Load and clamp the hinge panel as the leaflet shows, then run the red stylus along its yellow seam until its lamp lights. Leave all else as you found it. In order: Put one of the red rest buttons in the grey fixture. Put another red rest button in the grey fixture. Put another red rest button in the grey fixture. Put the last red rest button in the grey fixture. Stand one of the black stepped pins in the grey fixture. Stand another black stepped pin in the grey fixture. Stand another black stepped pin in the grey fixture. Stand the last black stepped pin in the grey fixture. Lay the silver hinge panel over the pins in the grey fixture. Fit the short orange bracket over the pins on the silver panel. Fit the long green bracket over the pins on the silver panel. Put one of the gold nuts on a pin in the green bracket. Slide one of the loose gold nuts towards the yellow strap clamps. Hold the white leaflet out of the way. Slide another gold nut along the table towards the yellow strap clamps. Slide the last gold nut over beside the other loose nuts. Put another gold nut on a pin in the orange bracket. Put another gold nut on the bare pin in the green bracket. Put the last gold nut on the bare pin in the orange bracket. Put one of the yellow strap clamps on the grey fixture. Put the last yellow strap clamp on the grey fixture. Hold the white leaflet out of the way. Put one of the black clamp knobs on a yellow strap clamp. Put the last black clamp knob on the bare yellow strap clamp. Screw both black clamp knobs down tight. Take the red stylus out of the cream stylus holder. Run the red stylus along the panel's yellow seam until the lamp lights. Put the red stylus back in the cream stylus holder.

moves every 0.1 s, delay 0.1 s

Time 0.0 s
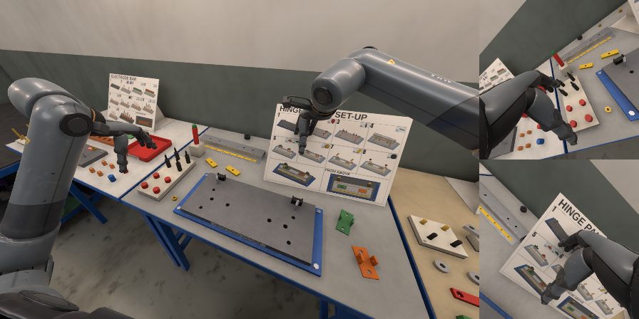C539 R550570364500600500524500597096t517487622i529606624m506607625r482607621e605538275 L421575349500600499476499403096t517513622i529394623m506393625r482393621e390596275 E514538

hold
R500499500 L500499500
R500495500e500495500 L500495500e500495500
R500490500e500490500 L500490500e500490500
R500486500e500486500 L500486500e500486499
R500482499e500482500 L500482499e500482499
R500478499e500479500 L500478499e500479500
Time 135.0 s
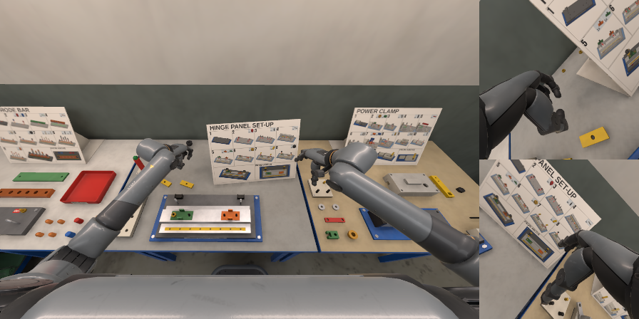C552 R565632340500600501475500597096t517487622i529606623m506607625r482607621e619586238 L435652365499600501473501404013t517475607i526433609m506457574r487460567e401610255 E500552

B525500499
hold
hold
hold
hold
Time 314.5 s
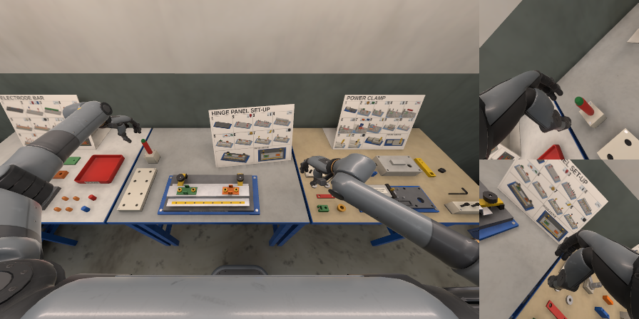C552 R570642339500600500475500597046t516515623i526578625m506578625r487540567e621582237 L372636392500600500482500402050t517486623i527420625m506420625r487460566e389571285 E500552

hold
L510501499499500501500
L520503498497500502500
L521507497497500502500
L517512498498500502500
L509518498
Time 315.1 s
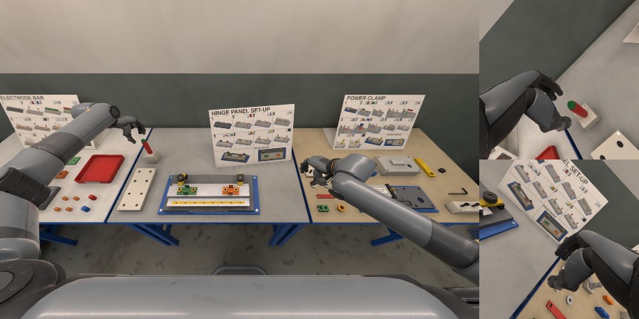C552 R571643339500600500475500597046t516515623i526578625m506578625r487540567e621582237 L378637391498600497482496402050t517486623i527420625m506420625r487460566e388572283 E500552

L502522499
L499521499
L499517500t500497500i500503500m500503500
L500510500t500495500i500505500m500506500
hold
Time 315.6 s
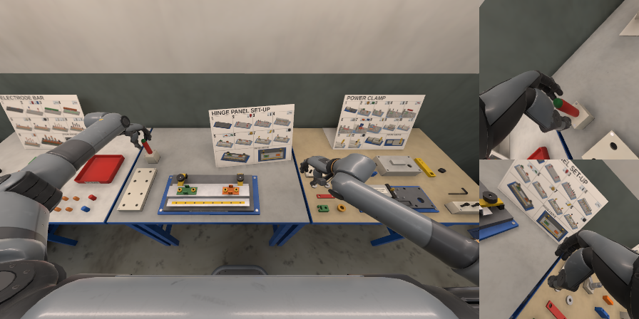C552 R571642339500600500475500597046t516515623i526578625m506578625r487540567e621582237 L380647390497600496482495402049t517486623i527420625m506421625r487460566e391576284 E500552

L500500500t500496500i500505500m500506500
Lt500496500i500505500m500506500
Li500505500m500506500
Lt499496500i500505500m500506500
Lt499496500i500505500m500506500
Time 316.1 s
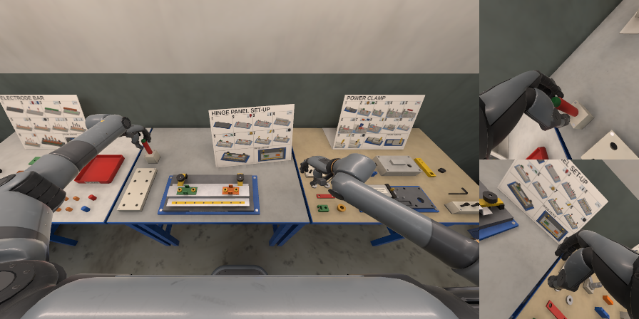C552 R570643339500600500475500597046t516515623i526578625m506578625r487540567e621582237 L380648391497600496482495402034t517480623i526428625m506431625r487460566e391577285 E500552

Lt500496500i500505500m500506500
Lt500496500i500505500m500506500
Lt500496500i500505500m500506500
Lt500495500i500505500m500506500
Lt500495500i500505500m500506500
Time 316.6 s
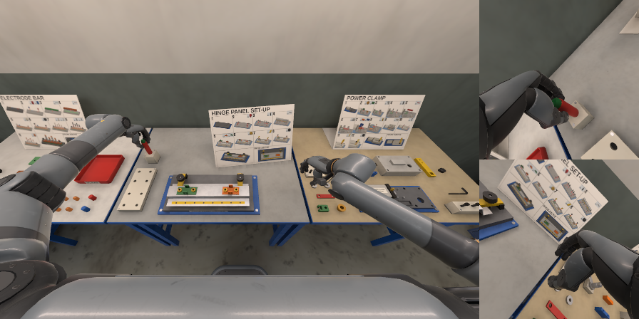C552 R570643339500600500475500597046t516515623i526578625m506578625r487540567e621582237 L380648391497600496482495402020t517474624i525436625m506440625r487460566e391577284 E500552

Lt500501500i500500499m500506500
Lt501490497i500505498m500504497r500500499
L500499500t502479494i499509497m500508495r500500497
L500489499t502478493e493491498
L500476499t502481494r500500497e489486495
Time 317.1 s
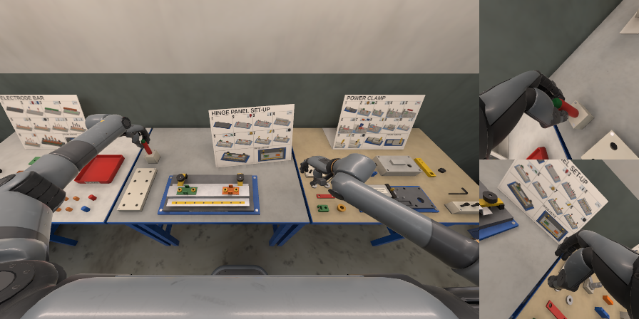C552 R570643339500600500475500597046t516515623i526578625m506578625r487540567e621582237 L380648390497600496482495402015t517472623i525438624m506444625r487460565e391577284 E500552

L500464500t502481495i499511497m500508496r500500497
L501458499t502479494i499514496m500510495r500500497
L502453499t502477492i499515495m500511494r500500497
L505453498t502476491r500500497
L517458495i499515494
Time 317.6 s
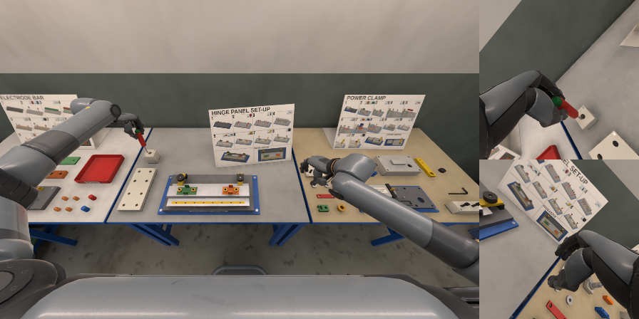C552 R570642339500600500475500597046t516515623i526578625m506578625r487540567e621582237 L380629390497600496482496402014t517471623i525437625m506444624r487460561e385568281 E500552

L531466490500499499500r500499498
L542479485500498498500
L548491483500498498500
L551499482500498498500r500499499e494496490
L551500482500498498500e496498493
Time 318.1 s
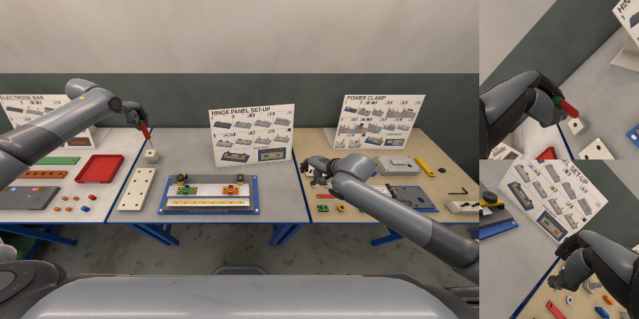C552 R570642339500600500475500597046t516515623i526578625m506578625r487540567e621582237 L397614385498600497484496401013t516470623i525437625m506444624r487459558e380562274 E500552

L550500481500499497500e497499494
L550500480500499497500
L549500478500498498500
L549500477500498498500
L548500476500498498500
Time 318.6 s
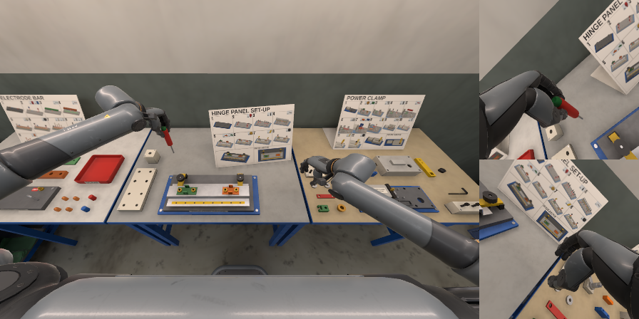C552 R571643339500600500475500597046t516515623i526578625m506578625r487540567e621582237 L424614374502600497488498401013t517470623i525437625m506444624r487458557e378562270 E500552

L548500475500498498500
L547500474500498498500
L546501473500499498500
L546501471500499498500e507512508
L545500470499498498500e508511510
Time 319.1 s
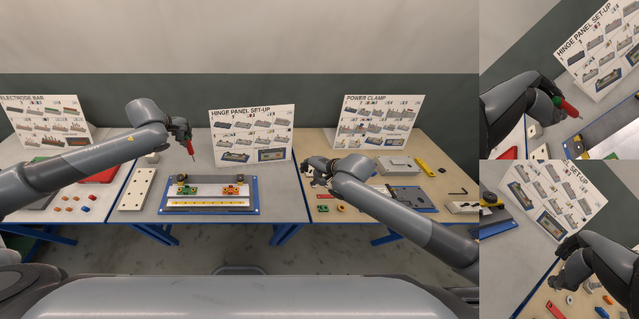C552 R570643339500600500475500597046t516515623i526578625m506578625r487540567e621582237 L449615360505600498491499400013t517470623i525437625m506444624r487458557e380568272 E500552

L543499469499498498500
L543500468500499498500
L542500467500499498500
L542499466500498498500
L541500465500498499500
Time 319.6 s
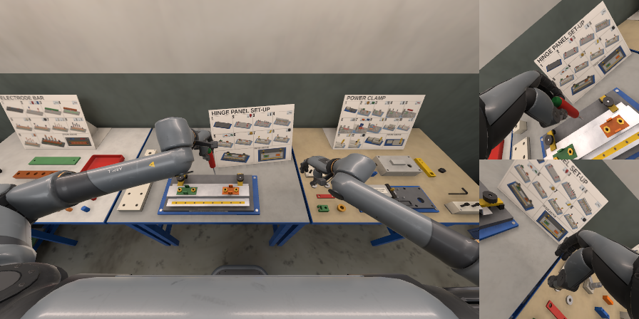C552 R570643339500600500475500597046t516515623i526578625m506578625r487540567e621582237 L473615343509600498495499400013t517470623i525437625m506444624r487458557e386577277 E500552

L540502464500498499500e524519518
L538507464500498498500
L536514467500498498500
L528526474
L518535482t503477492i499517494m500510495r500499499
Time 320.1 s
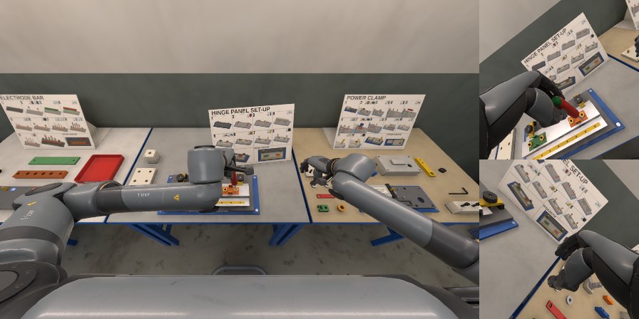C552 R570642339500600500475500597046t516515623i526578625m506578625r487540567e621582237 L494617325512599500499500400013t517470623i525437625m506445624r487458557e399588285 E500552

L509533490e505511494
L503524496e500505495
L500513500
hold
hold
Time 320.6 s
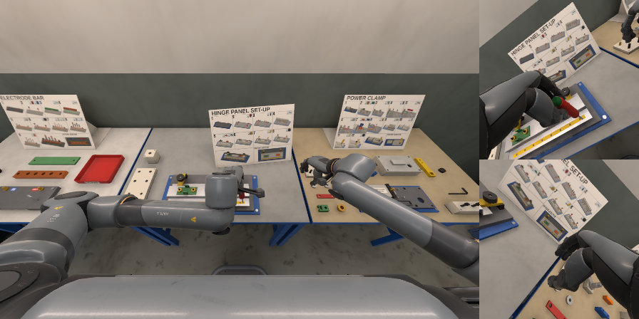C552 R571642339500600500475500597046t516515623i526578625m506578625r487540567e621582237 L499632320512599499499499400013t517470623i525437625m506445624r486457556e403594283 E500552

hold
hold
L499504501501500497500
L498509502503499496500
L498511501503499497500
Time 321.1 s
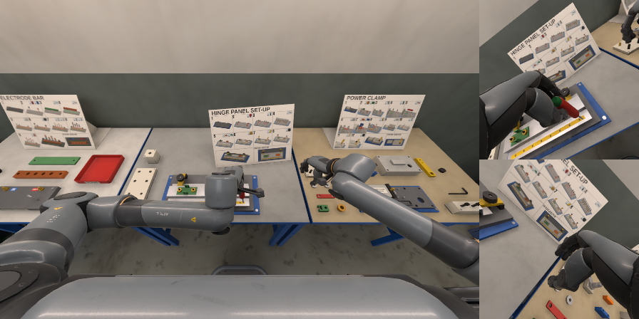C552 R570642339500600500475500597046t516515623i526578625m506578625r487540567e621582237 L499632320514599500499500400013t517470623i525437625m506445624r486457556e402594282 E500552

L498509499
L495506499t502477492m500509496
L491503500
L487500500
L484500500
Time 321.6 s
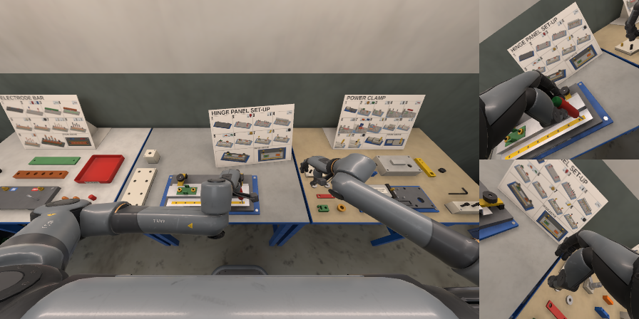C552 R570642339500600500475500597046t516515623i526578625m506578625r487540567e621582237 L496636320516599503500503400012t517470623i525437625m506445624r486457556e399595278 E500552

L484500500
L484500500e485489492
L484499500e485487493
L484499500
L484500500
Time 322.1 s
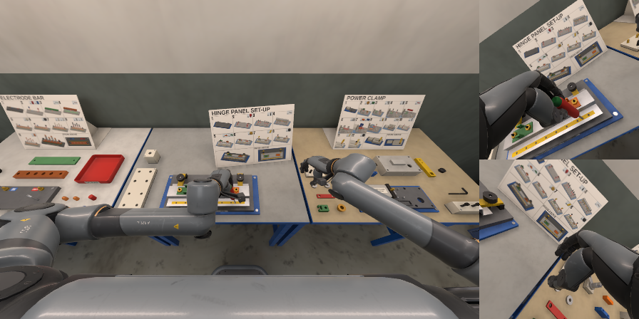C552 R570642339500600500475500597046t516515623i526578625m506578625r487540567e621582237 L488636320516599503500503400012t517470623i525437625m506445624r486457556e391590274 E500552

L484500499
L484500499
L484499500
L484499500
L484500500
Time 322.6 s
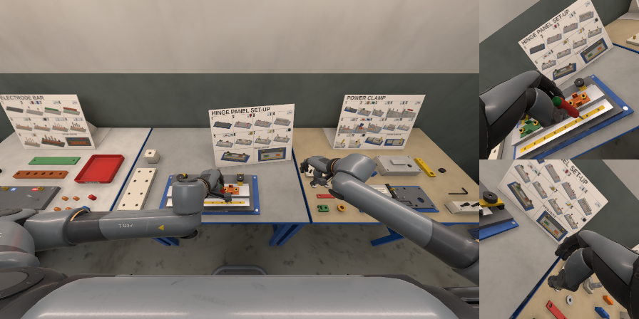C552 R570642339500600500475500597046t516515623i526578625m506578625r487540567e621582237 L479636320516599503500503400012t517470623i525437625m506445624r486457556e384584268 E500552

L484500500
L484500500
L484499500
L484500500
L484500500
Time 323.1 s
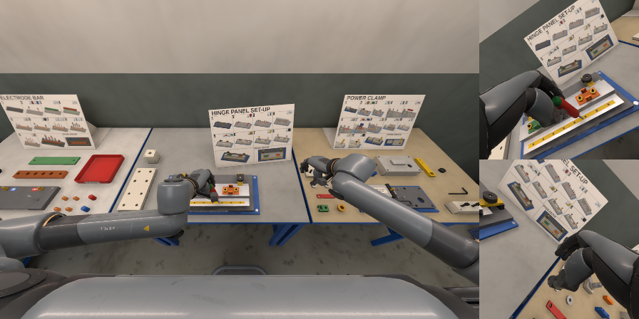C552 R570642339500600500475500597046t516515623i526578625m506578625r487540567e621582237 L471636321516599503500503400012t517470623i525437625m506445624r486457556e379577262 E500552

L484500500e493499478
L484500499e497514468
L484500499e499518466
L484499499e500513469
L483500500i499518494m500507496e500508472
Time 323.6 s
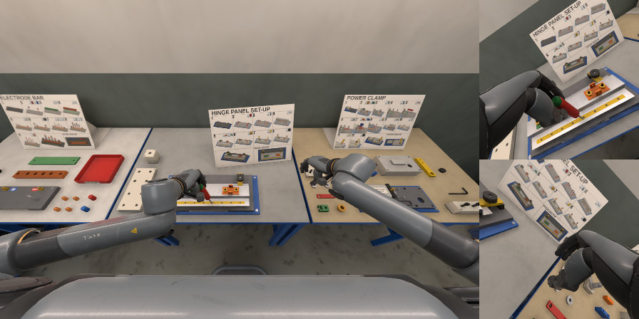C552 R570642339500600500475500597046t516515623i526578625m506578625r487540567e621582237 L462636320516599502500503400012t517470623i525437625m506445624r486457556e376578250 E500552

L483500500e499503476
L484500500e498498482
L485500500e496491487
L484500500e494485490
L484500500
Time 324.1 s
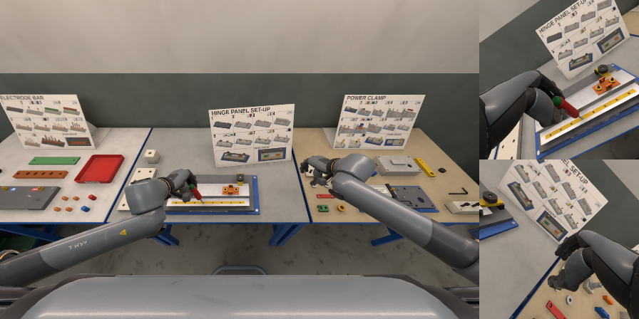C552 R570642339500600500475500597046t516515623i526578625m506578625r487540567e621582237 L453636320516599503500503400012t517470623i525437625m506445624r486457556e375578238 E500552

L484500500
L484499500
L484500500
L484500499
L484500499
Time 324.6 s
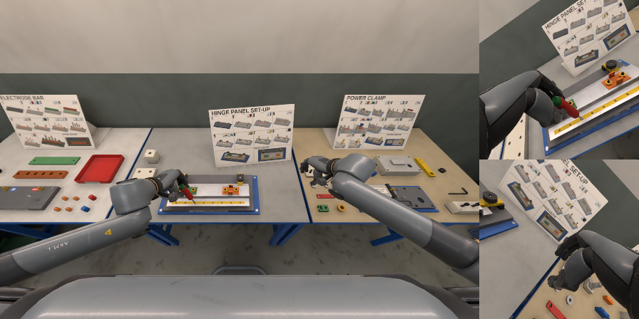C552 R570642339500600500475500597046t516515623i526578625m506578625r487540567e621582237 L445636321516599503500503400012t517470623i525437625m506445624r486457556e372568235 E500552

L484499500
L484499500
L484500500
L483500500
L483500500
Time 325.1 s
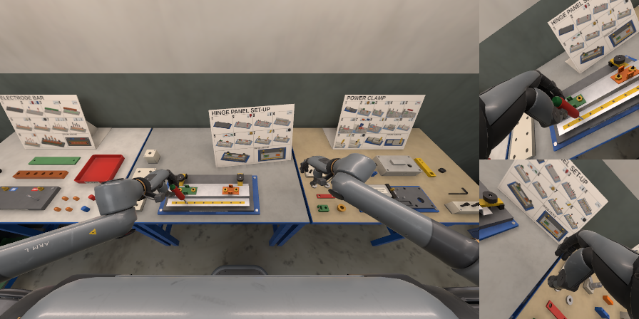C552 R570642339500600500475500597046t516515623i526578625m506578625r487540567e621582237 L436636320516599503500503400012t517470623i525437625m506445624r486457556e371559232 E500552

L484500500
L484500500
L484500500
L484500499
L484500499
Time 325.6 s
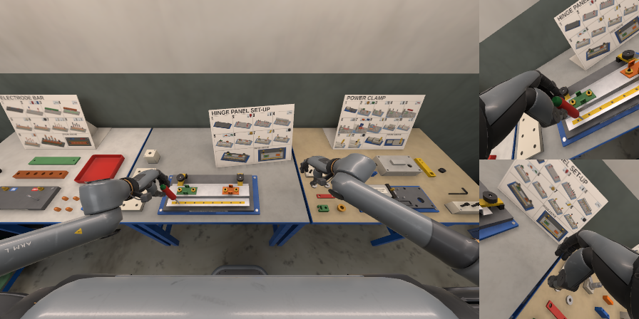C552 R571642339500600500475500597046t516515623i526578625m506578625r487540567e621582237 L427636321516599503500503400012t517470623i525437625m506445624r486457556e371551229 E500552

L484499500
L484499500
L485500500i499518493m500506497
L487500500
L491500500
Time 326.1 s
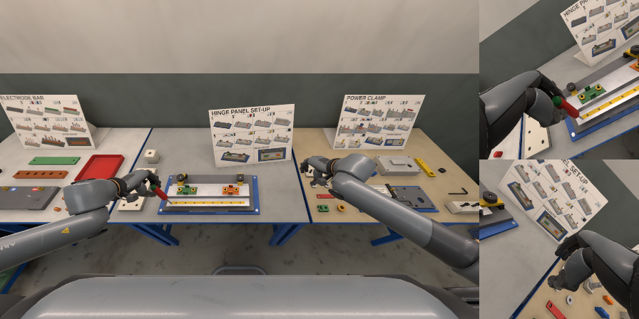C552 R570642339500600500475500597046t516515623i526578625m506578625r487540567e621582237 L419636320516599503500503400012t517470623i525437625m506445624r486457556e371547226 E500552

hold
hold
hold
L501492500
L501486500
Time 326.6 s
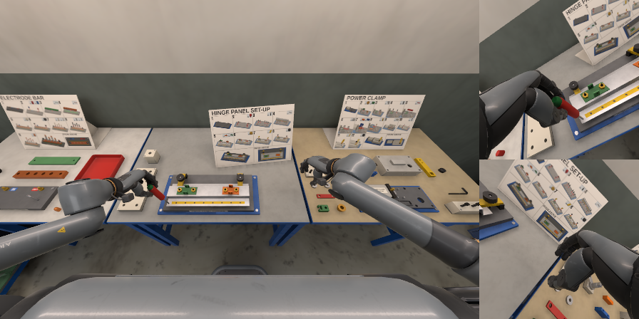C552 R570642339500600500475500597046t516515623i526578625m506578625r487540567e621582237 L417636321516599503500503400012t517470623i525437625m506445624r486457556e371546225 E500552

L500490499
L500496500
L500499500
hold
L501500500
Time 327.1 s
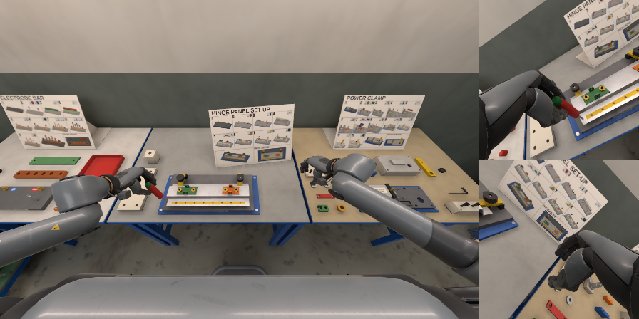C552 R570642339500600500475500597046t516515623i526578625m506578625r487540567e621582237 L417633320516599503500503400012t517470623i525437625m506445624r486457556e372544224 E500552

L505500500500500502500
L508501500500500504500
L510501500500500505500
L511501501500500506500
L511501501500500506500
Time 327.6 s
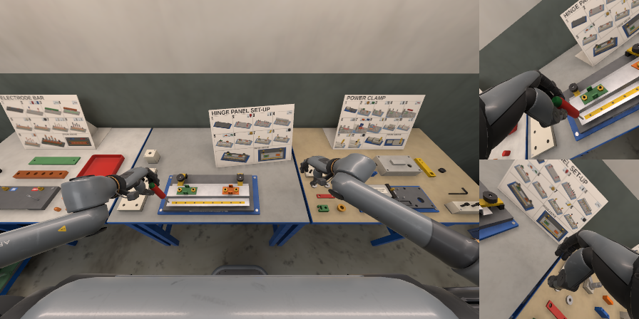C552 R570642339500600500475500597046t516515623i526578625m506578625r487540567e621582237 L420633321510599503500503400012t517470623i525437625m506445624r486457556e371545227 E500552

L510501500500500505500
L511501500500500505500
L511501500500500506500e500493521
L509500501500500506500e499504513
L509501501500500505500i498519492m500505498e498518505
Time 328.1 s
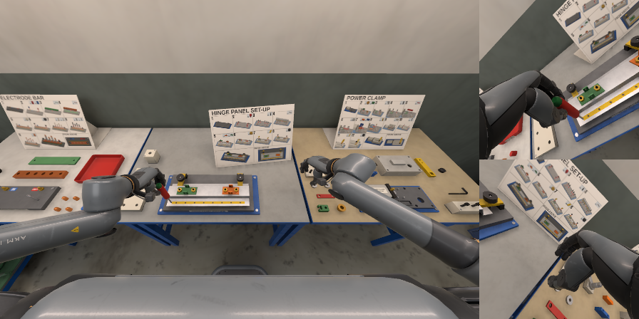C552 R570642339500600500475500597046t516515623i526578625m506578625r487540567e621582237 L425634321499600503500503400012t516470623i525437625m506445624r486457556e371542237 E500552

L510501500500500505500e498533498
L510501499500500505500e499540495
L507504499e500531494
L503506500500501501500
L505505500
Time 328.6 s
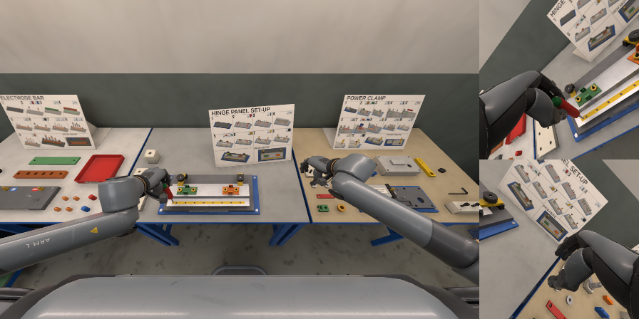C552 R571642339500600500475500597046t516515623i526578625m506578625r487540567e621582237 L429635321492600503500503400012t516470623i525437625m506445624r486457556e371557236 E500552

L509502500
L513500500
L515500500
L516500500
L516500500e507529501
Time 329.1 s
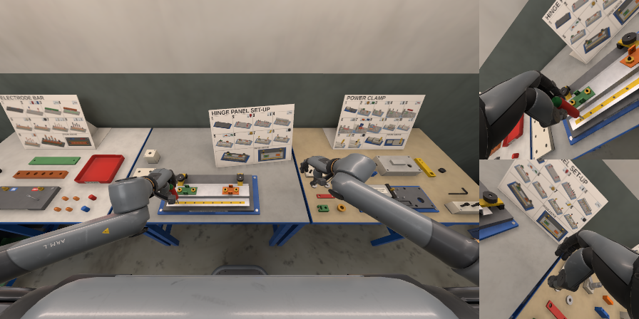C552 R570642339500600500475500597046t516515623i526578625m506578625r487540567e621582237 L435636321492600503499503400012t516470623i525437625m506445624r486457556e372566237 E500552

L516500500e509534498
L516500500e510530500
L516500500
L516500500
L516500500t502484496i499515495m500502500
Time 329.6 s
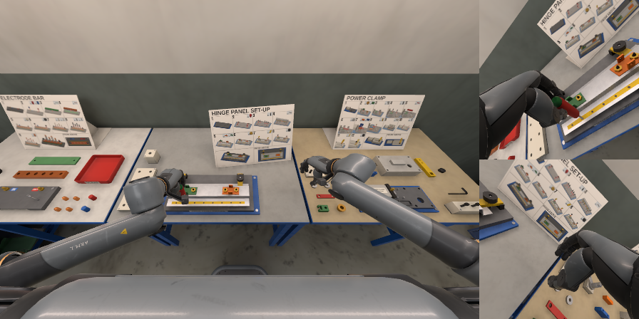C552 R571643339500600500475500597046t516515623i526578625m506578625r487540567e621582237 L444637321492600503499503400012t516470623i525437625m506445624r486457556e376580238 E500552

L516500500t502485496m500501500
L516500500
L516500500
L516500500
L516500500
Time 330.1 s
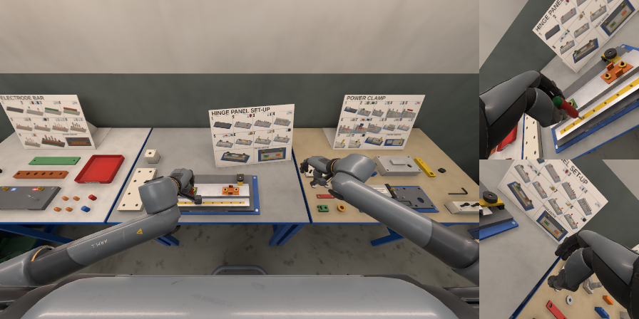C552 R570643339500600500475500597046t516515623i526578625m506578625r487540567e621582237 L452637321492600503499503400013t516470623i525437625m506445624r486457556e380589243 E500552

L516500500
L516500500
L517500500
L517500500e510511512
L516500500e510510512
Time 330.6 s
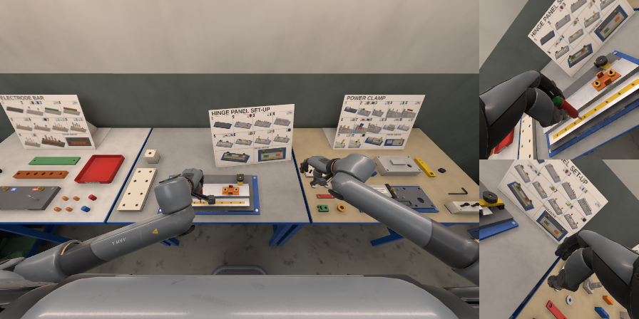C552 R570643339500600500475500597046t516515623i526578625m506578625r487540567e621582237 L461637321492600503499503400013t516470623i525437625m506445624r486457556e386597248 E500552

L516500500e511511511
L516500500e512511510
L516500500e512510510
L516500499
L516500500
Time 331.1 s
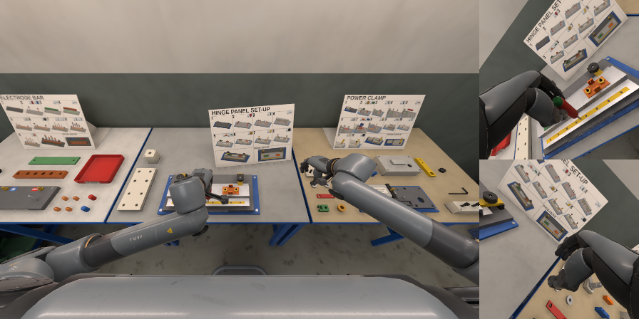C552 R570642339500600500475500597046t516515623i526578625m506578625r487540567e621582237 L469636321492600503499502400013t516470623i525437625m506445624r486457556e392602254 E500552

L516500500
L516500500
L516500500
L517500500
L517500500
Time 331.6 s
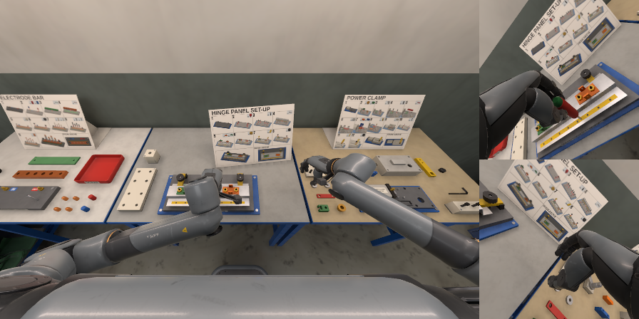C552 R570642339500600500475500597046t516515623i526578625m506578625r487540567e621582237 L478636321492600502499502400013t516470623i525437625m506445625r486457556e399607259 E500552

L516500500
L515500500
L516500500e513504510
L516500500e514504510
L516500500e514504509
